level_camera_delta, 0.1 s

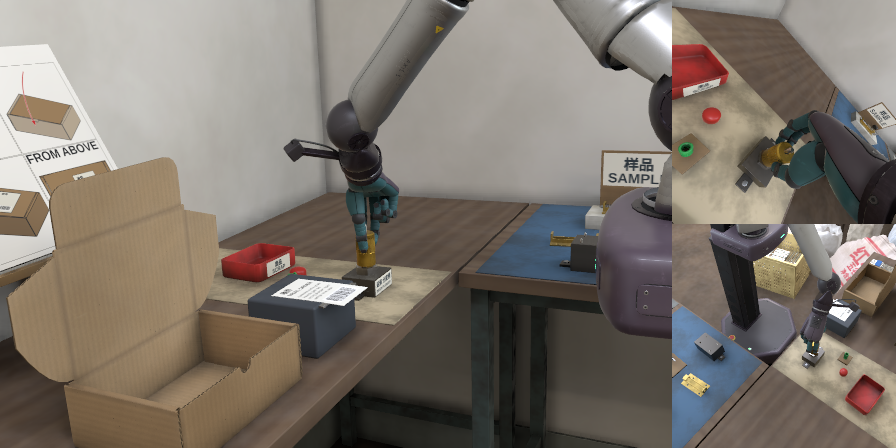R 30 345 1205, 0 100 -1, 25 0 97, 24, tips 15 25 124, 24 64 125, 6 63 124, -9 41 57, -21 40 52. Base. Camera 431, -1 25 97, 100 6 0

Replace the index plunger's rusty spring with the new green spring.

R498500499501428501485t504528491i498486495m500488495r499501499l500500500 B500500500
